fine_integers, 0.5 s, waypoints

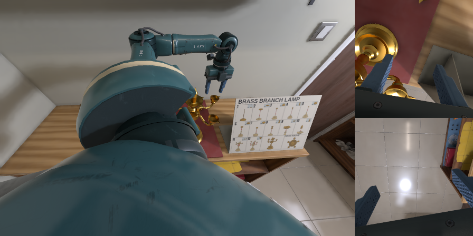R 319 -148 488, 0 0 -100, 0 100 0, 110. L 384 484 261, -1 -2 -100, 98 -18 0, 62. Base. Head 72 49. Camera 54 74 617, 21 62 -75, 95 -32 0
31945,-14839,48831,-7,31411,8,11000,38354,48411,26128,24036,20057,-296,6197,0,0,0,12484,8514

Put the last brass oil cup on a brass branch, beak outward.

31950,-14840,48827,-6,31417,3,11000,40676,59563,9585,23896,20431,-35,6197,-1,2,3,12480,8513
